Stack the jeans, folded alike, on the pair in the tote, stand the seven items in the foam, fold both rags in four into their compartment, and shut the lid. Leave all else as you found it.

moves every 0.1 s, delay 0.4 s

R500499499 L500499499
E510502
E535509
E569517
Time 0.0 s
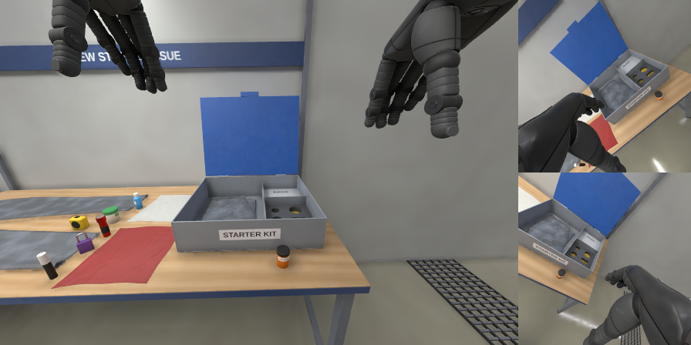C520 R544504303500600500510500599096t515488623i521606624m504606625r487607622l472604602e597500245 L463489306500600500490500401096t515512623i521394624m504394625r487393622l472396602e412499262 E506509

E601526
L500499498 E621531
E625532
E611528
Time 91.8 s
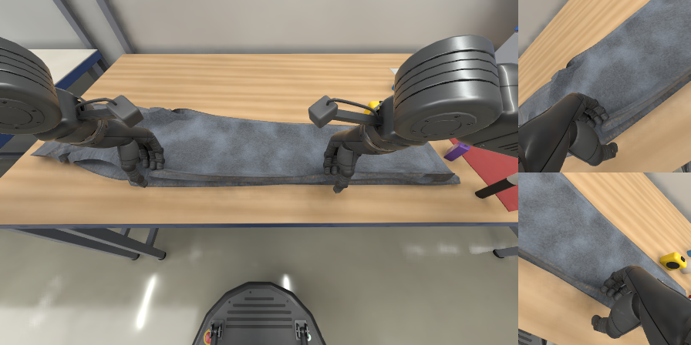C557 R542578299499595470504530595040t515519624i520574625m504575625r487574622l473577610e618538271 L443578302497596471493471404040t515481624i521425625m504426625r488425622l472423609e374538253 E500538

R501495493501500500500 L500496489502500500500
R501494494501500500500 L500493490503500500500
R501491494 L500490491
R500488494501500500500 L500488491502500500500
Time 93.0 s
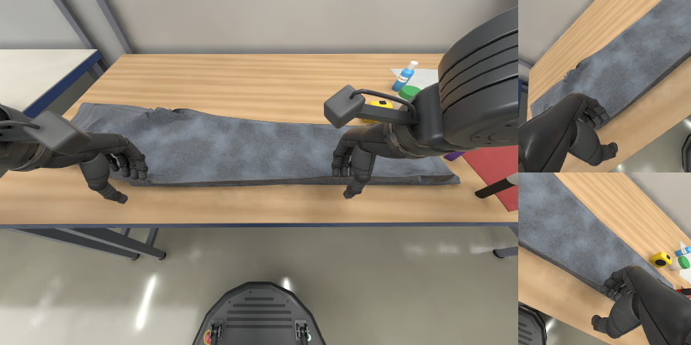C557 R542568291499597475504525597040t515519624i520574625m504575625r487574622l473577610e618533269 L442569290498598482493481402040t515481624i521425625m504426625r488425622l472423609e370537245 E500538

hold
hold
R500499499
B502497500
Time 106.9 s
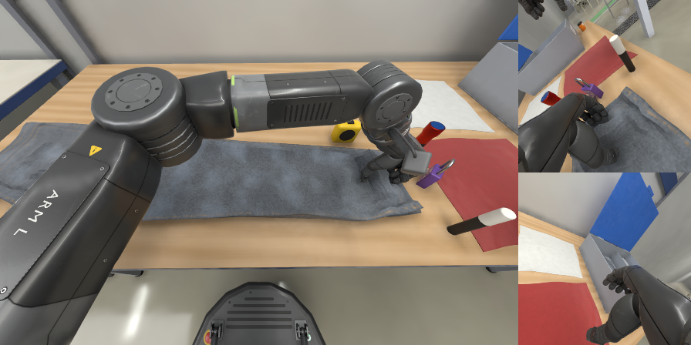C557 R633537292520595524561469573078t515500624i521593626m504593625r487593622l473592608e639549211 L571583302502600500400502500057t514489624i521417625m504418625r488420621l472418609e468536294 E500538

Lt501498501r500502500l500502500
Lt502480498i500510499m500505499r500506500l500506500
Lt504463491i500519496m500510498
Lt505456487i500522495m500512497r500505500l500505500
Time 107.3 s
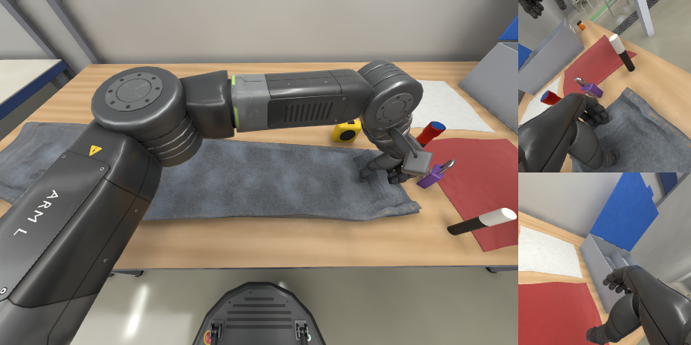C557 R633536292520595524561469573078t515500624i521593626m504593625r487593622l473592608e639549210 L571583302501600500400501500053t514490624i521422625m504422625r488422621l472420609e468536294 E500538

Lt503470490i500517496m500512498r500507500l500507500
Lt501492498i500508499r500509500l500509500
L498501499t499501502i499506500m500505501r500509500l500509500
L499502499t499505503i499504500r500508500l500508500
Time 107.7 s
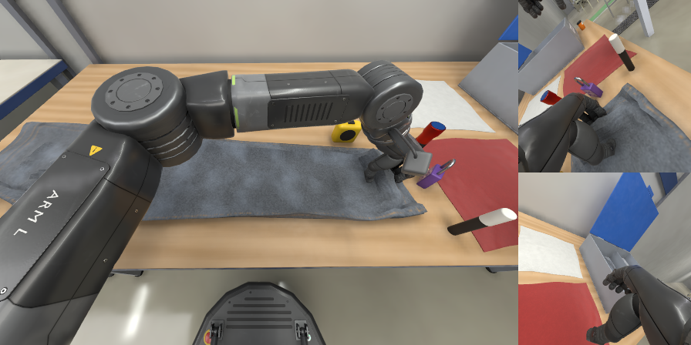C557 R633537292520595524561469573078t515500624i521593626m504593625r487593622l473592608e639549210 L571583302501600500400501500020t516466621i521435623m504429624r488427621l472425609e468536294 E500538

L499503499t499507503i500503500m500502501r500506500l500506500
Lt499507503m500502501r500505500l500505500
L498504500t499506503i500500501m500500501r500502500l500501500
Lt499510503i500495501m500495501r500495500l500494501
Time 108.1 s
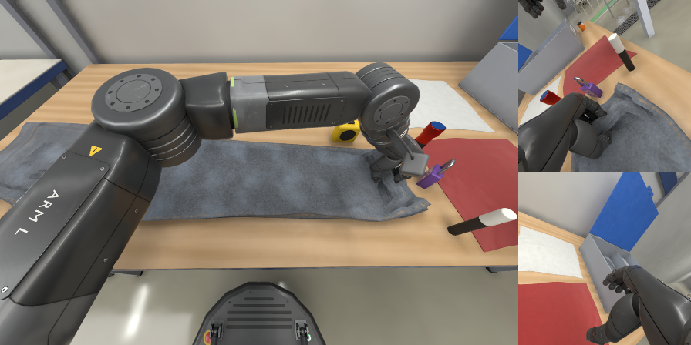C557 R633536291520595524561469573078t515500624i521593626m504593625r487593622l473592608e639549210 L571583301502600500400502500006t517458619i521439624m504437624r488436622l472435609e468536294 E500538

Lt498515503i500489501m500490501r500490500l500487500
L498504500t498517503i500488501m500489501r500490499l500487500
Lt499518502i500490500m500491500r500491500l500491499
L498503499t499518502i500493500m500494500
Lt499518502i501495500m500496500r500497500
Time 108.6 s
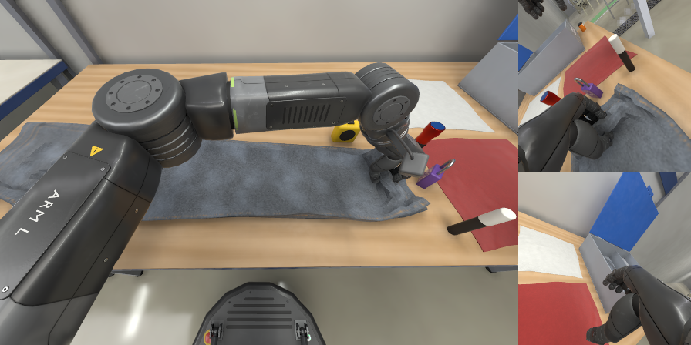C557 R633537292520595524561469573078t515500624i521593626m504593625r487593622l473592608e639549210 L571583302502600500400502500008t517462621i521440625m504438625r488440622l472439609e468537294 E500538

Lt499518502i501496500
Lt500507502i500499500r500503500l500503500
Lt501489499i499507499m500504499l500504500
Lt503471492i499517497m500509498r500503500
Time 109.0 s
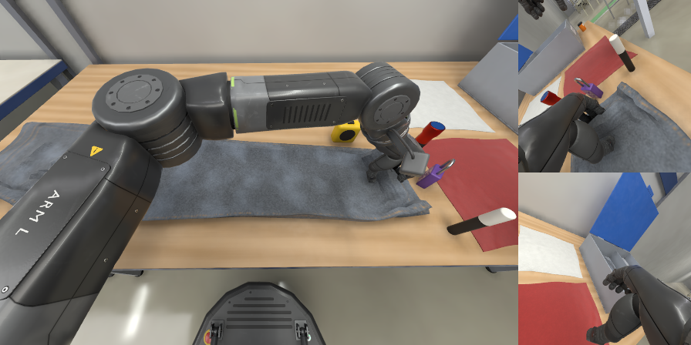C557 R633537292520595524561469573078t515500624i521593626m504593625r487593622l473592608e639549210 L571583302502600500400502500027t515470622i521428625m504427625r488428622l472425609e468536294 E500538

Lt506457480i499525493m500513496
Lt506461479i500523492m501513496r500503500l500503500
Lt503478489i500516495m501510498r500505500l500505500
Lt502487494i500513496m500506499r500505500
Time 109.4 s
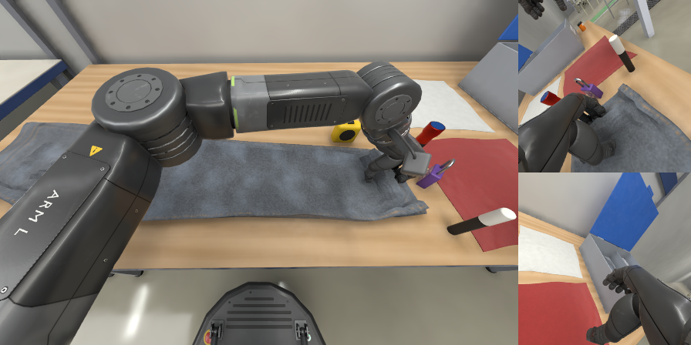C557 R633537292520595524561469573078t515500624i521593626m504593625r487593622l473592608e639549210 L571583301502600500400502500035t515475623i521425625m504425625r488429622l472427609e468536294 E500538

L499502499t501492498i499510498m500504500r500505500l500504500
L499503499t500499500i499507499m500503500r500504500l500504500
Lt499505503i500504500m500501501r500504500
Lt499505503i500503500r500502500
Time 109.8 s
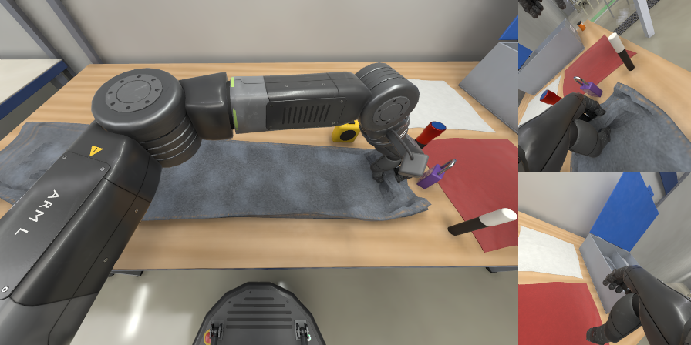C557 R633536291520595524561469573078t515500624i521593626m504593625r487593622l473592608e639549210 L570583302502600500400502500002t517453618i521436623m505435623r488432622l472431609e468536294 E500538

Lt499509503i500501500m500500501r500500499l500499500
L499504499t498514504i500500501m500500501r500498499l500498500
Lt498516504i500499501m500500501
Lt499510503r500502500l500502500
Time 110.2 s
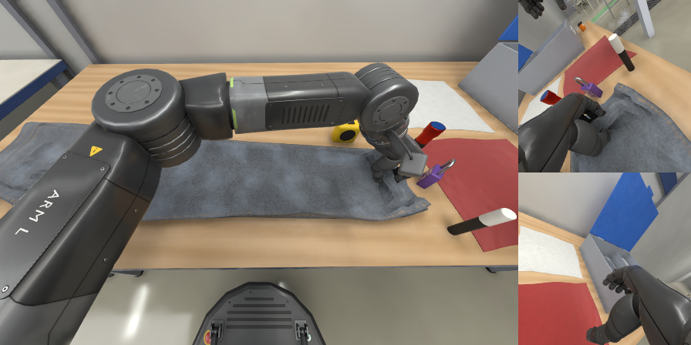C557 R633536292520595524561469573078t515500624i521593626m504593625r487593622l473592608e639549210 L571583302502600500400502500004t517455619i521437624m504436624r487437622l472436609e468537294 E500538

L498504500t501492498i500505498m500503499r500505500l500504500
L498503500t503477491i500513495m500507497
Lt504468484i499519493m500510496
Lt505466479i499521491m500511495l500501500
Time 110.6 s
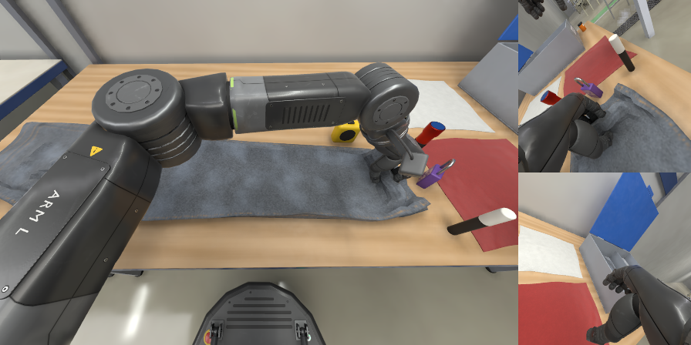C557 R633537292520595524561469573078t515500624i521593626m504593625r487593622l473592608e639549210 L571583302502600500400502500012t516463622i521437625m504436625r487436621l473434609e468537294 E500538

L498503499t505466478i499523490m501512495r500502500l500501500
Li500524489l500502500
Lt506467479i500525489m501512495r500502500l500502500
Lt506467478i501526489m500513495r500503500l500502500
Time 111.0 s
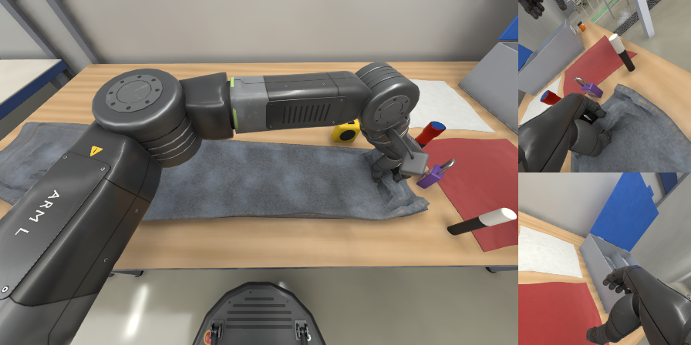C557 R633537292520595524561469573078t515500624i521593626m504593625r487593622l473592608e639549210 L571583302502600500400502500004t516457621i521439624m504438624r487440621l473438609e468537294 E500538

Ll500502500
Lt506467478l500502500
Li501527488m501513494r500502500
Lt506466478
Li501528488r500502500l500501500
Lm501514494
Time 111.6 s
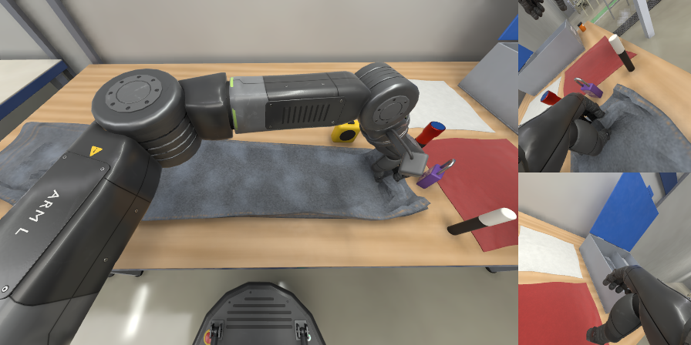C557 R633536292520595524561469573078t515500624i521593626m504593625r487593622l473592608e639549210 L571583301502600500400502500000t515454620i518438625m503440625r487442622l473441609e468537295 E500538

Lr500502499l500501500
Lt505467477i499529487l500501500
Lr500502499
Ll500501500
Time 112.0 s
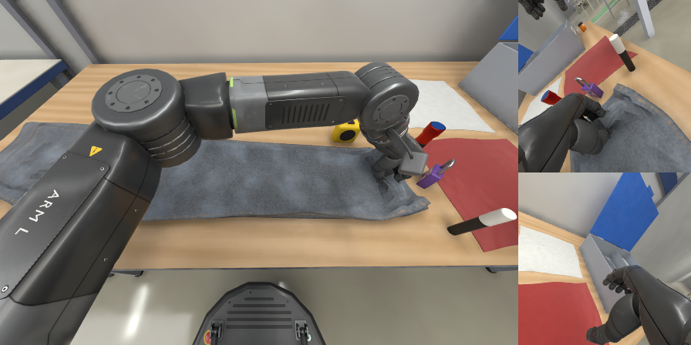C557 R633537292520595524561469573078t515500624i521593626m504593625r487593622l473592608e639549210 L571583302502600500400502500000t518453620i522437625m504440625r487443622l473442609e468537294 E500538

hold
Lt504466477i497529487
L498502498
L497500498
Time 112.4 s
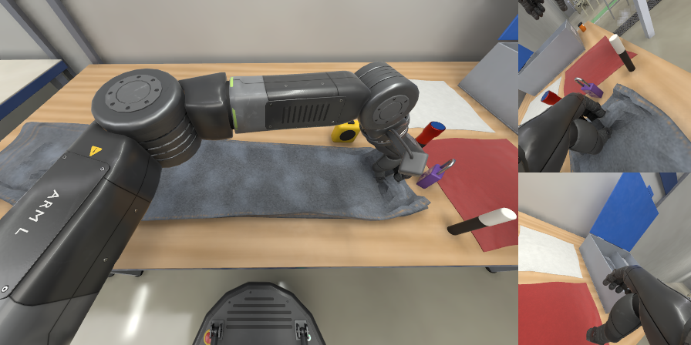C557 R633537292520595524561469573078t515500624i521593626m504593625r487593622l473592608e639549210 L571583302502600500400502500000t518453620i522437625m503441625r487444622l473443609e468537294 E500538

L496496499i498530487m501514494r501502500l500501500
L495491499500500501500
L493485499500500501500m501515493
L492482498500500502500t504466476i499531486r500502500l500501500
L491481498
L491482498r500502500
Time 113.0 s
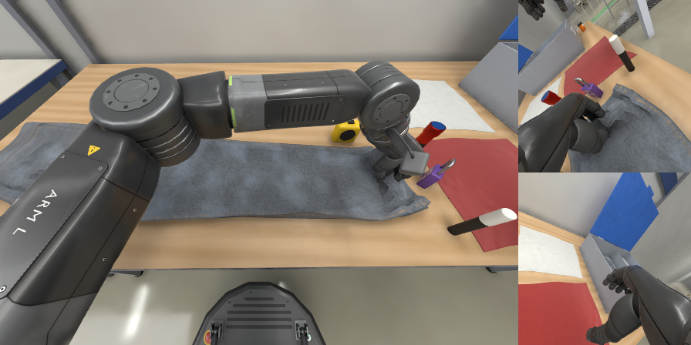C557 R633537291520595524561469573078t515500624i521593626m504593625r487593622l473592608e639549210 L570582301502600500400502500000t518452620i521437626m503441625r487444622l473444609e467536294 E500538

L491483499l500501500
L490483499i500532485
L490483499
L489482499
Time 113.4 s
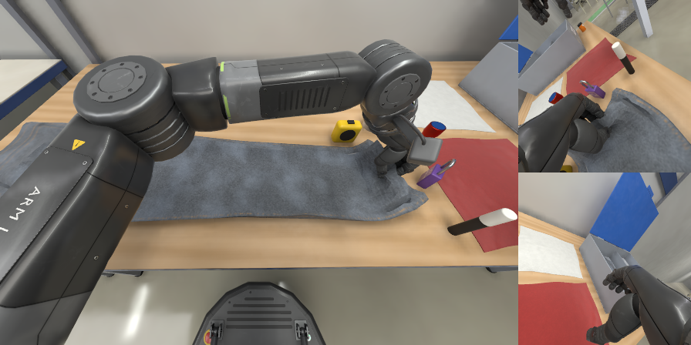C557 R633536291520595524561469573078t515500624i521593626m504593625r487593622l473592608e639549210 L567576301500600500400500500000t517452620i520437626m502442625r488446622l473445609e466533294 E500538

L489483499e493485498
L488483499e492478496
L488484499t505465476e492481496
L487483499
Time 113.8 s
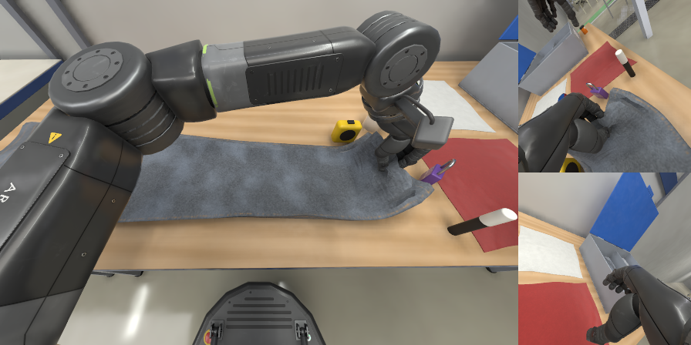C557 R633536291520595524561469573078t515500624i521593626m504593625r487593622l473592608e639549210 L564570301500600500400500500000t517452620i520437626m502442625r488447622l473446609e462530294 E500538

L487485499m503514493
L487485500
L488486500m502515493
L488488499
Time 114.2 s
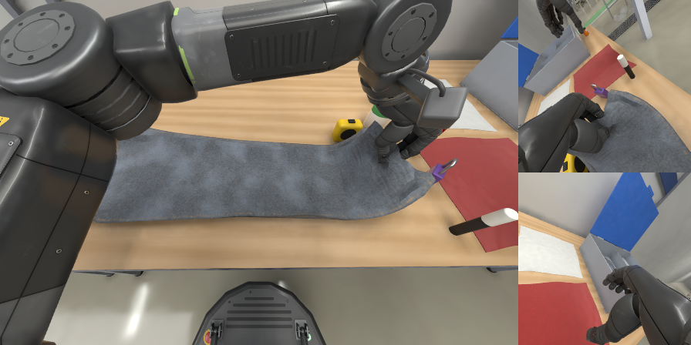C557 R633536291520595524561469573078t515500624i521593626m504593625r487593622l473592608e639548210 L559563301500600500400500500000t518452620i520437626m502442625r488447622l473446609e458522293 E500538

L490490499
L493493499i499533485r500501500l500501500
L496495499
hold
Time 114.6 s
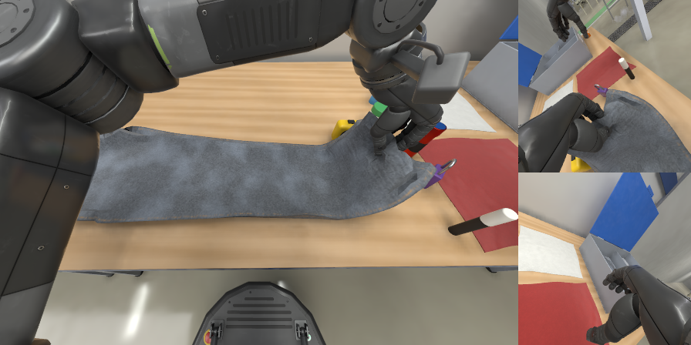C557 R633536291520595524561469573078t515500624i521593626m504593625r487593622l473592608e639548210 L555558301500600500400500500000t518452620i521437626m505442626r488447622l473446609e454520293 E500538

Lt504465475
Lr500501499
hold
hold
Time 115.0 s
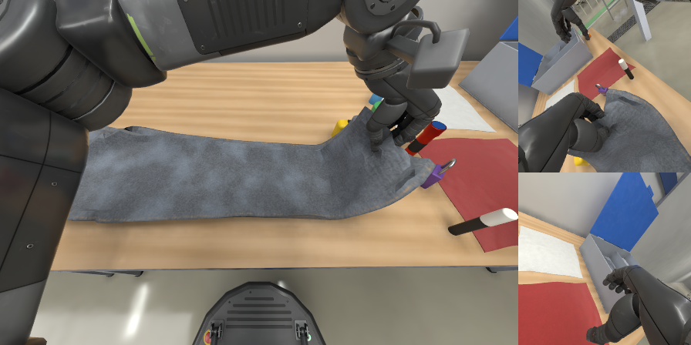C557 R633536291520595524561469573078t515500624i521593626m504593625r487593622l473592608e639549210 L552555301500600500400500501000t518452621i521437627m503443626r488448622l473446609e452519293 E500538

hold
L496497499
L493493499
L488489499501500499500
L485486499501500498500
L481484499500500497500
L478483499e479496498
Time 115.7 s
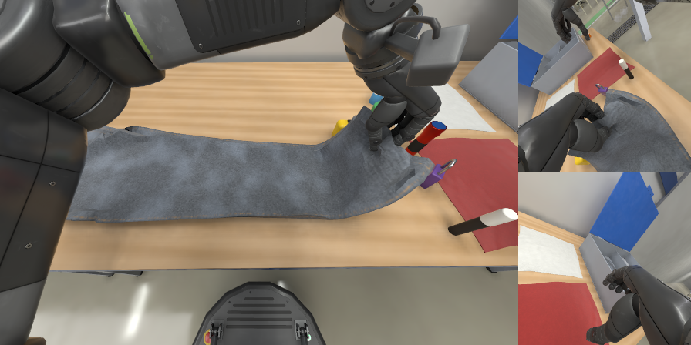C557 R633536291520595524561469573078t515500624i521593626m504593625r487593622l473592608e639549210 L551554301500600500400500500000t518452621i520437627m503443626r488448621l473447609e451519293 E500538

L476484499500500498500e477495497
L476484499500500498500
L476486499500500497500
L476488499
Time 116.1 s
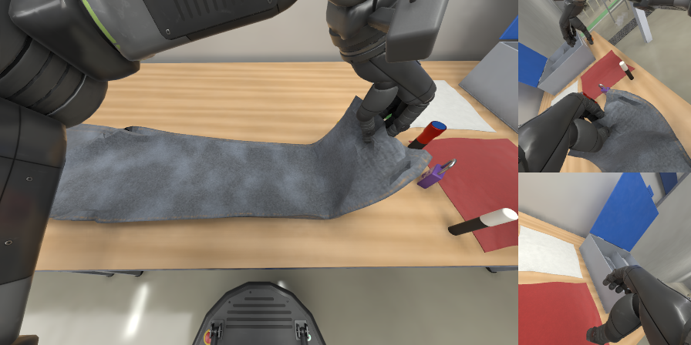C557 R633536291520595524561469573078t515500624i521593626m504593625r487593622l473592608e639548210 L545549301503600500400503501000t518452621i520437627m503443626r487448621l473447609e445518293 E500538

L475490499500500498500
L475490499500500498500
L474491499500500498500e475502495
L474492499500500498500e478500494
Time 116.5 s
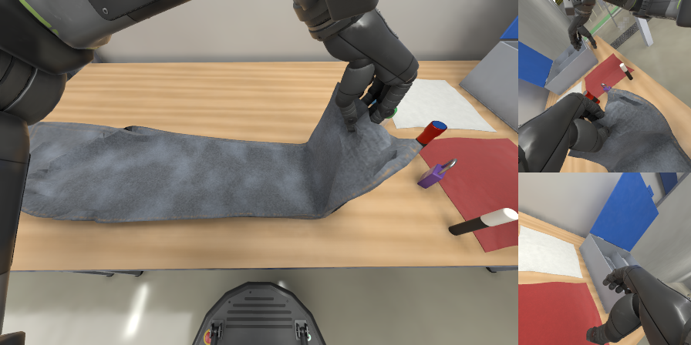C557 R633536291520595524561469573078t515500624i521593626m504593625r487593622l473592608e639548210 L537544301506600500400506501000t518452621i520437627m503443626r488448621l473447609e436517291 E500538

L473492500500500498500
L473492499500500498500
L472496499
L472495499500500498500
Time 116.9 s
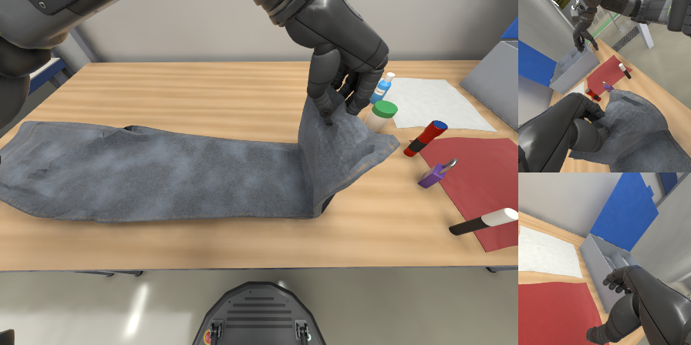C557 R633536291520595524561469573078t515500624i521593626m504593625r487593622l473592608e639548210 L526540301509600500400509501000t518452621i521437627m503443626r488448621l473447609e426518290 E500538

L473496499500500498500
L473497499500500498500
L473499499500500498500e476508490
L472501499500500497500e475510489
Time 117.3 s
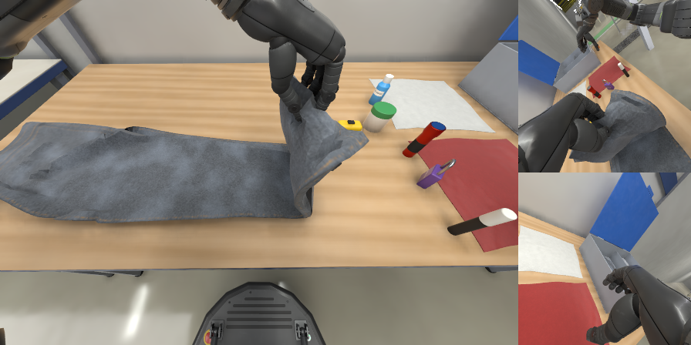C557 R633537291520595524561469573078t515500624i521593626m504593625r487593622l473592608e639549210 L515538301511599500401511501000t518452621i521437627m503443626r487448621l473447609e416520288 E500538

L472504499500500497500e475511488
L472505499500500497500
L473506499500500497500
L473507499500500497500
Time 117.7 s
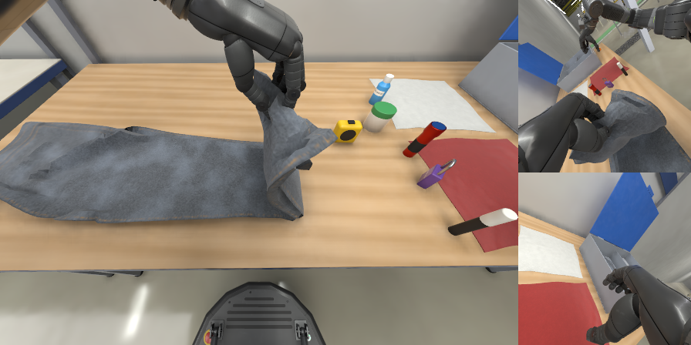C557 R633536291520595524561469573078t515500624i521593626m504593625r487593622l473592608e639549210 L505538301515599501401515500000t518452621i521437627m503443626r488448621l473447609e407524284 E500538

L474508499500500497500t504465475
L474509499500500497500
L475510499499500497500
L476511499499500498500
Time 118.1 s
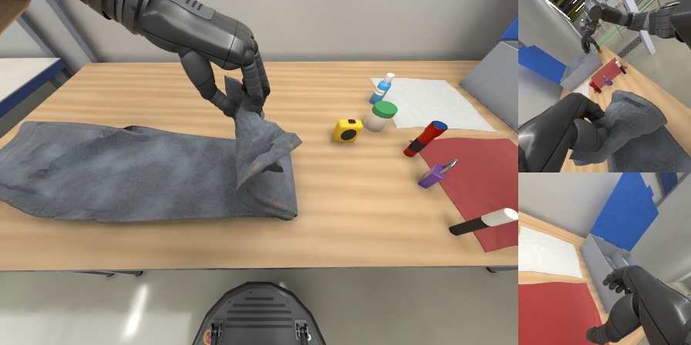C557 R633536291520595524561469573078t515500624i521593626m504593625r487593622l473592608e639549210 L494540301520598501402520501000t518452620i521437627m503443626r488448621l473447609e396529279 E500538

L477511499500500498500
L478513499501500498500e483511482
L479515499500500498500e483510481
L479516499500500498500
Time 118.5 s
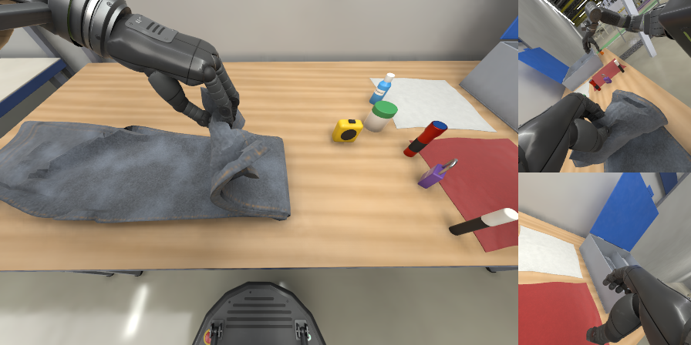C557 R633536291520595524561469573078t515500624i521593626m504593625r487593622l473592608e639549210 L485544301523597500403523500000t518451620i521437627m503443626r488448621l473447609e388536273 E500538

L479518499500500498500
L480518499500500498500
L481519499500500498500
L482519499500500498500
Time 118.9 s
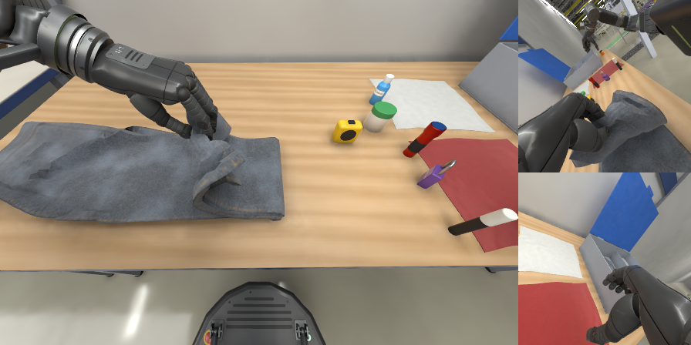C557 R634536291520595524561469573078t515500624i521593626m504593625r487593622l473592608e639549210 L477550301526596500404526501000t518451620i521436627m503443626r488448621l473447609e381541266 E500538

L482519499500500498500
L483519499500500498500
L483520499500500498500
L485520499
